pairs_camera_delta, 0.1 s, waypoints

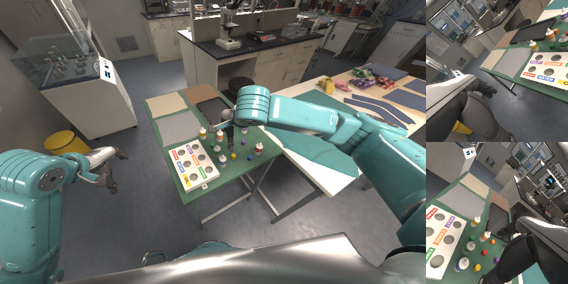R 52 -24 511, 0 64 76, -14 -76 64, 96, tips 15 -12 123, 21 106 124, 4 106 125. L -298 96 451, 0 64 77, 14 76 -64, 96, tips 15 12 123, 21 -106 124, 4 -106 125. Base. Head -8 50. Camera 1427, 0 -64 -77

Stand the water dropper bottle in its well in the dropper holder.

R: position x=+0 y=+0 z=+0 rotation rx=+0.1 ry=+0.0 rz=+0.0 | L: position x=+0 y=+0 z=+0 rotation rx=-0.1 ry=-0.1 rz=+0.0 | base forward=+25 left=-70 turn_left=+10.6 | head pan=-0.1 tilt=+0.0
